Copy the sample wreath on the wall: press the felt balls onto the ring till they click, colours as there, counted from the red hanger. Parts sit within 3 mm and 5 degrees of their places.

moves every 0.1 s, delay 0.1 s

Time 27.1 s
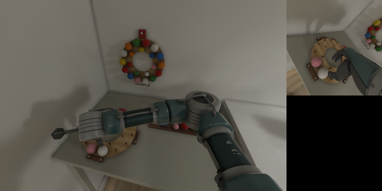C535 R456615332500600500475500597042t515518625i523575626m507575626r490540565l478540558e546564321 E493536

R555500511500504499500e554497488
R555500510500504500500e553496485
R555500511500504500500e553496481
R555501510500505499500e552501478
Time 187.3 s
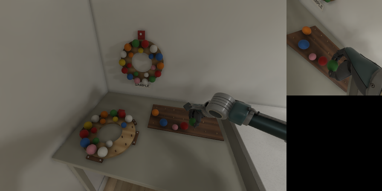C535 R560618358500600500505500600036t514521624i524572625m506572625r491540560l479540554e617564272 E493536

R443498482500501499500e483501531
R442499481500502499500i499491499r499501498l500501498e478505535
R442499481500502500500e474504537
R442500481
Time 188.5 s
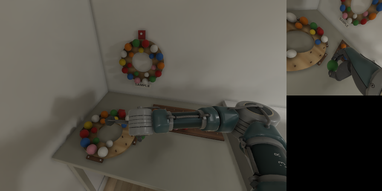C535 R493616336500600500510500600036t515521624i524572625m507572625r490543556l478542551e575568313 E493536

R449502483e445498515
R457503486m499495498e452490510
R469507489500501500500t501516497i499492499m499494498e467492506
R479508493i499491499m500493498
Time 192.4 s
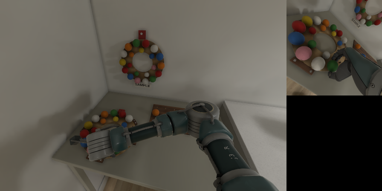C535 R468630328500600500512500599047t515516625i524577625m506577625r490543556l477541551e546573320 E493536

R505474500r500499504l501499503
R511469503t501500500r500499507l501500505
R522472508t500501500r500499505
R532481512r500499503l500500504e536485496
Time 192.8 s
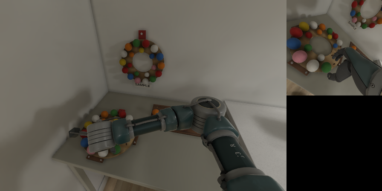C535 R471620329500600500512500599053t515513624i524580625m506580625r490541563l479539557e549569320 E493536

R544490516r500500502l500500502e549488491
R551495519r500500501e556493485
R555498520e557495480
R555499520
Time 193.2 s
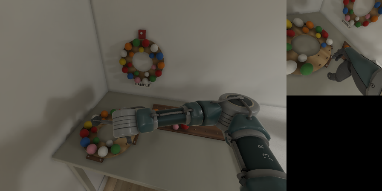C535 R489616337500600500512500599052t515513624i524580625m506580625r490540566l478539559e567564317 E493536

R554500520
R554498521
R554500521e545496468
R555500521e542494466
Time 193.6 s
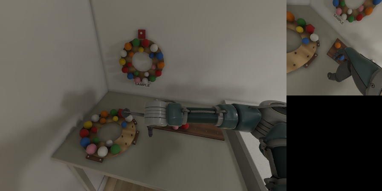C535 R511615346500600499512501599052t515513624i524580625m506580625r490540566l478539559e588563306 E493536

R555499521
R555499520501501500500
R555499520
R553500520
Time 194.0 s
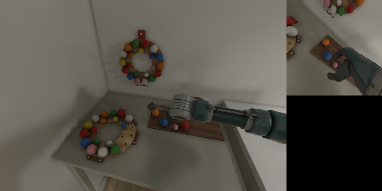C535 R533616355500600500513500599052t515513624i524580625m506580625r490540566l478539559e603562293 E493536

R548502518
R540505515
R529510511
R519513507
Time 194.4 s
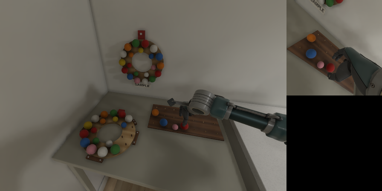C535 R551618362500600500513500599052t515513624i524580625m506580625r490540566l478539559e611562283 E493536

R509509503e503498496
R503503500e501498498
Re501498499
hold
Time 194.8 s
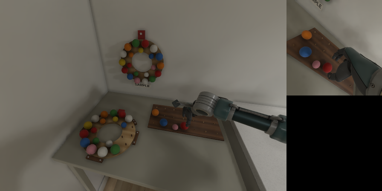C535 R555621364500600500513500599052t515513624i524580625m506580625r490540566l478539559e612563281 E493536

hold
hold
R499511499
R499522499
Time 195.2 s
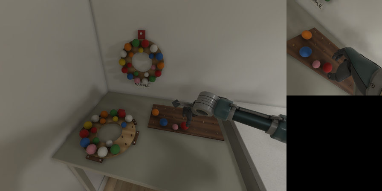C535 R555621364500600500513500599052t515513624i524580625m506580625r490540566l478539559e612562281 E493536

R499526500
R499519500
R499512499
R499507498t500503500i500497500m500497500
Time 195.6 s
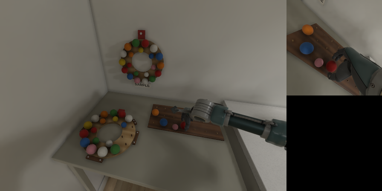C535 R555630364500600500513500599052t515513624i524580625m506580625r490540566l478539559e612565281 E493536

R499503499t500505500i500495500m500495500
Rt500505500i500495500m500495500
Rt500505500i500495500m500495500
Rt500504500i500495500m500495500
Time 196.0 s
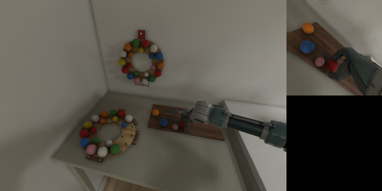C535 R555631364500600500513500599043t515518625i524575625m506575625r490540566l478539559e611565282 E493536

Rt500500499i500499500m500499500
Rt501506499i500497499m500498499r500500499l501500499
R499492499t501514497i499495498m500495498r500500497l501500497
R498484498t501517497i499492499m500493498
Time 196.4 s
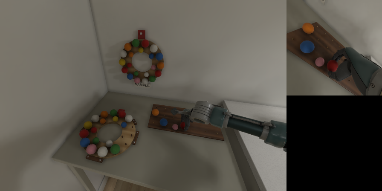C535 R555631364500600500513500599038t515520624i524573625m506573625r490540565l479539559e611565282 E493536

R494471497500499500500i499492499r500500497l501500497
R487464495t501516497i499491499m500492498r500500497
R476468491500497500500l500500498
R465479488500496500500i499491498r500500497l500500498e493492512
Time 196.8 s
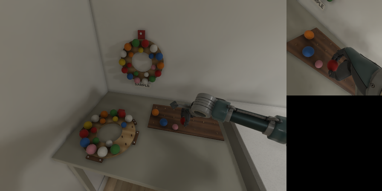C535 R552620363500600500512500599036t515522624i523573625m506572625r490540561l479539555e612563281 E493536

R454490484500495500500l500500498
R447494482500495499500r500501497l500501498
R443498480500495499500
R443499480500495500500
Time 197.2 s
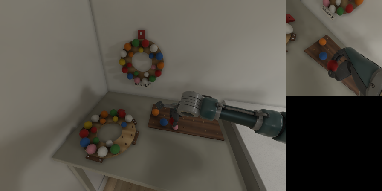C535 R534616356500600500505500600036t515521624i523572625m506572625r490540558l479540553e607561289 E493536

R443500480500495500500r500501498l500501499
R444500480500495500500e468500530
R443500480500495500500e465499530
R443499480500495500500r499502499l500501499e461501529
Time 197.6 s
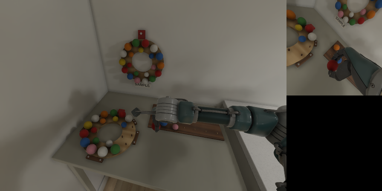C535 R512616349500600500499500600036t515521624i523572625m506572625r490542556l478541552e595563301 E493536

R443499480499495500500e456502528
R445500481500495500500e455502525
R450502483500495500500e459504520
R458504485500496500500e465506515
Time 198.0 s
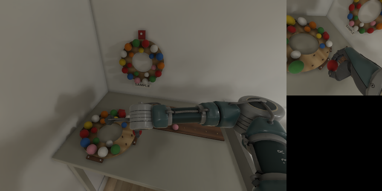C535 R490616341500600500492500600036t515521624i523572625m506572625r490543556l478542551e578563312 E493536

R469507489500496501500e474506509
R479510491
R490506495500498500500
R496503498
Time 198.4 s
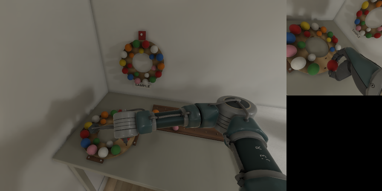C535 R479620337500600500487500599036t515521624i523572625m506572625r490543556l478542551e566566317 E493536

hold
hold
hold
R500508498t501518496i499491498
R501516498m499492498
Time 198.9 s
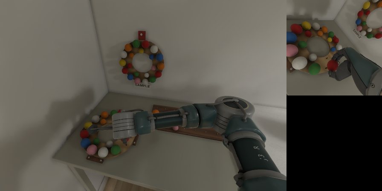C535 R478621337500600500486500599036t515521624i523572625m506572625r489543556l478542551e565566317 E493536

R501520499
R500516499
R499514499m500492498
R499512499t502522494i499488497m500490497
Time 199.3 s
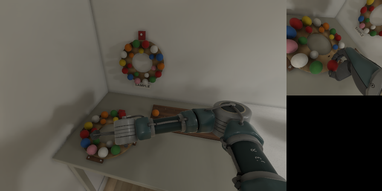C535 R479628337500600500486500599036t515521624i523572625m506572625r489543556l478542551e566570317 E493536

R499512499t504536487i498481495m500483494r500500501l501499501
R499512499t505543482i498478493m500480492e499505500
R499511499t505544481i498476493m500478491e500504500
R500513499r500500499l500500499e500503500
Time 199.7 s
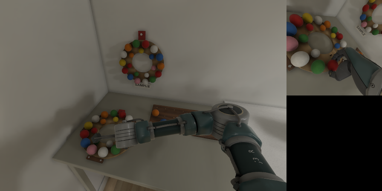C535 R478631337500600500486500599034t515522624i524571625m506571624r490543557l478541552e565572317 E493536

R500513499m499479492e500505499
Rt505540484i497479494m499481493
R499506499t504537486i497481495m499483494
R500501499t504534488i497483496m499485495
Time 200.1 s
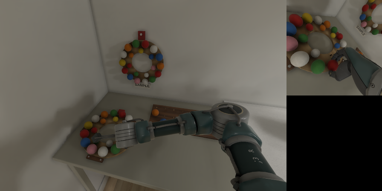C535 R478631338499600501487499599034t514522624i525571625m507571624r490543556l478541551e565572318 E493536

R499498498t504531490i497484496m499486495
R500496498t503530491i498485497m499487496
R499496498t503528492i498486497
R499496499t503527492m500487496
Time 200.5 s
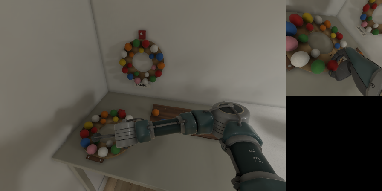C535 R479631337500600500486500599035t514522624i524572625m506571625r490543556l478541551e565572316 E493536

Rt503525493i498487497m500488496
Rt503524493i499487497m500489496
R500498499t502525493m500488496
R500499499t501513498i499493499m500494499
R499501499t499500500i499500500m500499500
R499503498t500499500i499501500m500501500
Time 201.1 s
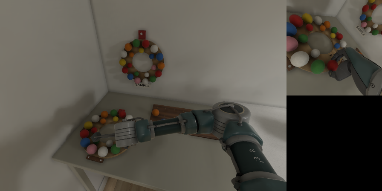C535 R479630337500600500486500599036t514521624i524572626m506571625r490543556l478541551e566571316 E493536

Rt500499500i500502500m500502500
Rt500499500i500502500m500502500
Rt500498500i500503500m500502500
R499496499t501493500i500507500m500508500r500499504l500499503
R499489499i500505500m500507500
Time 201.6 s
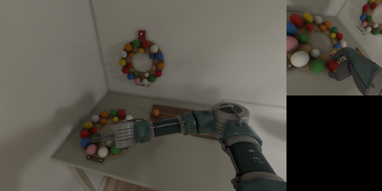C535 R479631337500600500486500599041t514519625i524575626m506574626r490543556l478541551e565572316 E493536

R502478500t501502500i500497500m500498500r500498507l501498506
R507470502500501500500l501499503e510483499
R516469505501502500500r500500503e518481496
R526477509500503500500r500500502l500500502e525484492
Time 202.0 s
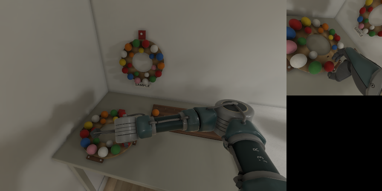C535 R480623337500600500487500599044t515517625i524576626m506576626r490540563l478539556e567568316 E493536

R538486514500503500500r500500502e537491485
R547492518500503500500r500500502e544495479
R552496520500504500500l501500502e546495475
R554500520500504500500r500500501
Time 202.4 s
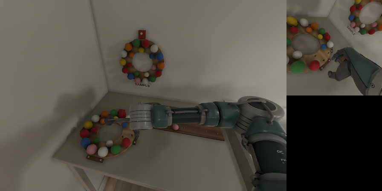C535 R494616343500600500491500600041t515519625i524575626m506575626r490541565l478539558e580563311 E493536

R553499520500504500500
R553499520500504500500
R553500520500504499500
R554500521500504499500e530495471
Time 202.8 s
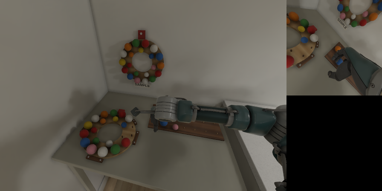C535 R515616352499600500496500600041t515519625i524575626m506575626r490541566l479539560e596562300 E493536

R550501519500503500500
R544503517501504500500
R534508512
R524513509501503500500
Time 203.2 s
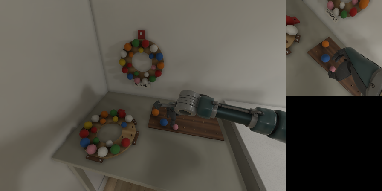C535 R536617360500600500501500600041t515519625i524575626m506575626r490541566l479539560e606561290 E493536

R513513505500502500500
R505508501
hold
hold
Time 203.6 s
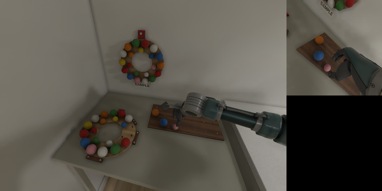C535 R543622363500600500504500600041t515519625i524575626m506575626r490541566l479539560e608563287 E493536

hold
R500512499
R500525499
R500529499
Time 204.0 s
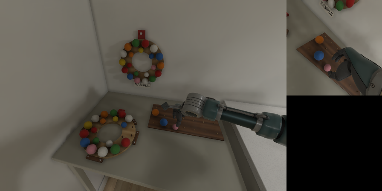C535 R543623363500600500504500600041t515519625i524575626m506575626r490541566l479539560e608564287 E493536

R499521500
R499512499
R499507498t500503500i500496500m500497500
R499503499t500505500i500494500m500495500
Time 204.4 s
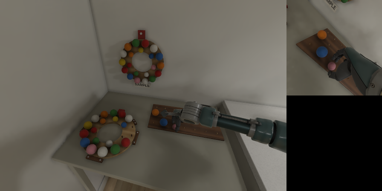C535 R543632363500600500504500600041t515519625i524575626m506575626r490541566l479539560e607567287 E493536

Rt500505500i500493500m500495500
R499500499t500505500i500495500m500494500
Rt500505500
Rt500505499i500496499m500497499
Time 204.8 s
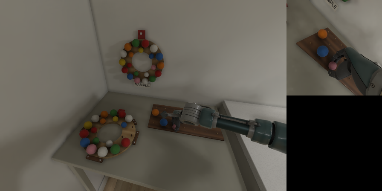C535 R543633363500600500504500600029t515524625i524567626m506569626r490541566l479539560e607567288 E493536

R499498499t500510497i499493498m500496498r500500497l500500498
R499492499t501515496i499491497m500494497
R498483499t501515496m500494498r500500497l501500497e502490499
R494468497t501515496m500494498r500500497
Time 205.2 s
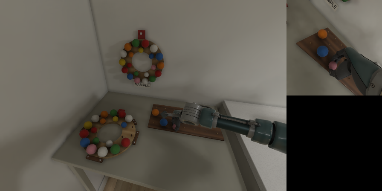C535 R543632363500600500504500600025t515526624i524566625m506566625r490541564l479539558e607567287 E493536

R487459496500502500500t501516496i499491498m500493498l501501497
R475464493500504500500r500500497
R463477491500506500500t502516496l500500498
R451489489500507499500r500501497l500500498
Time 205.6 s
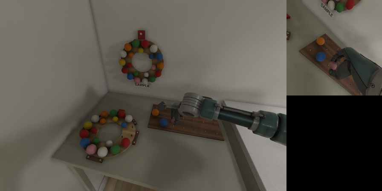C535 R538619362499600500507500600025t515526624i524565625m507566625r490541561l479540555e606562290 E493536

R443495488500507499500t502515496i498492498m499494498l500500498e463498537
R439499487500507500500t501513497i498493498r500501497l500501498
R439499487500508500500t501512497m500495498
R439499486500508500500i499493498r500501498l500501499
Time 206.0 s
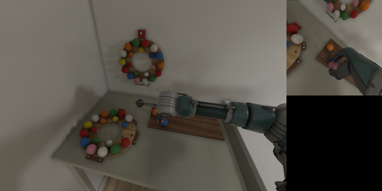C535 R517615357500600500516500599025t515526624i524565625m506566625r490541558l479540552e592561303 E493536

R439500486500507500500l500501499e444504530
R440500486500507500500r499501499e440501526
R441500487500507500500t501513497
R447503488500507500500
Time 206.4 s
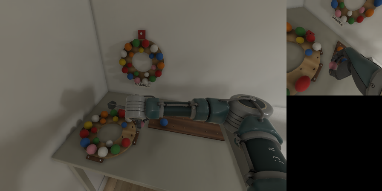C535 R493616352500600500527500596025t515526624i524565625m506566625r490542556l478542551e570563316 E493535

R455506489500507500500i499492498r500501500
R467511492500506500500
R478514494500504500500
R489510497500502500500i499493498
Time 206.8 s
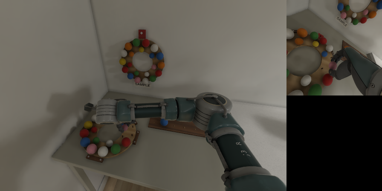C535 R475618348500600500536500593025t515526624i524565625m506566625r490543556l478542551e550566320 E493536

R496504498
hold
hold
hold
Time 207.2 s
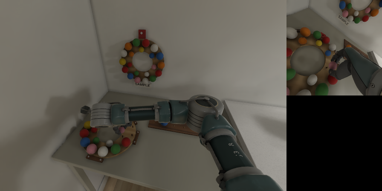C535 R473621347500600500538500593025t515526624i524565625m506566625r490543556l478542551e547568320 E493536

R499509500e498500500
R499517500e498507499
R499520500e497508499
R499517499e498508499
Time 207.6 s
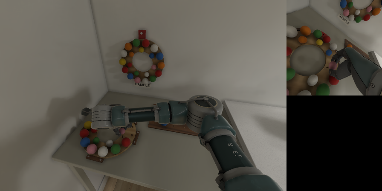C535 R473624347500600500538500593025t515526624i524565625m506566625r490543556l478542551e546569320 E493536

R499514499e499508499
R499512499t502517496i498491498m499493498
R499511499t504530489i498484495m499487495r500499501l501500501
R500512499t506542480i497477491m499480491
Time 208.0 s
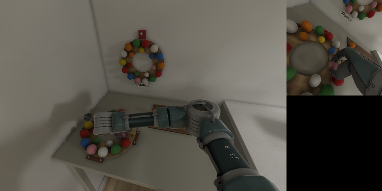C535 R473631347500600500538500593025t515526624i524565625m506566625r490543556l478542551e546572320 E493536

R500511499
R500513499t505542480i496477491r500501499
R499513500t505540481i496478491m500482492l500500499
Rt504536484i496481493m500483493
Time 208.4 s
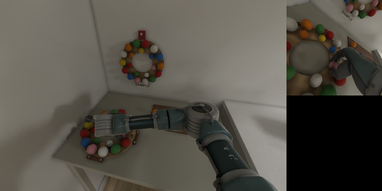C535 R472633348499600501538499593022t516528624i525564625m506565624r490543557l479542552e546574321 E493536

R499506500t503533487i496483494m499485494
R499501499t503530489i496485495m499487495
R500497499t503529490i497486496m499488496
R500495499t503528491
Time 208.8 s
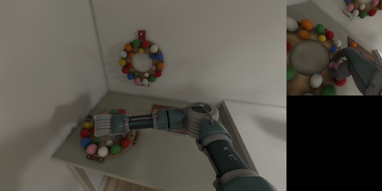C535 R472633348500600500538500593023t515527624i524564625m506565624r490543556l478542551e546574320 E493536

Rt503527491i498486496m500488496
Rt502525492i498487496m500489496
Rt502522493i498488496m500490496
Rt501520494i498489496m500491496
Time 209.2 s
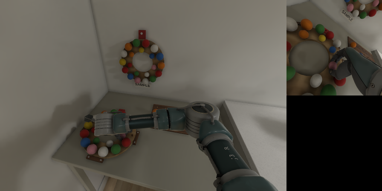C535 R473632347500600500538500593023t515527624i525564626m506565625r490543556l478542551e546574320 E493536

Rt501519495i498490497m500492497
Rt501513497i498493498m500494498
R499500499t500504499i499498499m500498499
R499502499t500500499i500501500m500501500
Rt500499500i500501500m500501500
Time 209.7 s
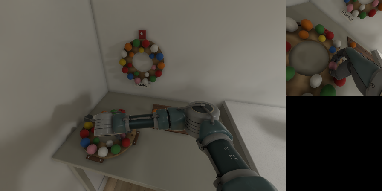C535 R473632347500600500538500593026t515525625i524565625m506566625r490543556l478542551e546574320 E493536

Rt500499500i500502500m500502500
Rt500498500i500502500m500503500
R499498499t500495500i500507500m500506500r500499502l500499501
R499491498t500494500i500508500m500507500r500497503l500499503
R500482499t500499500i500504500m500502500r500498506l501498506e501487502
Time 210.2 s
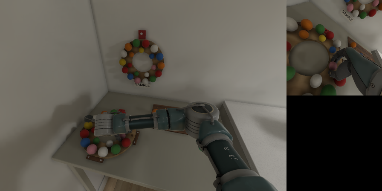C535 R473632348500600500538500593033t515522624i524569626m506570625r490543556l478541551e546574320 E493536

R504470502t500496500i499506500m500505500r500499505
R509463507500499500500t500494500i499507500m500507500l500500502
R516468514500497500500r500500502l500500502
R523479521500495500500t500497500r500500502
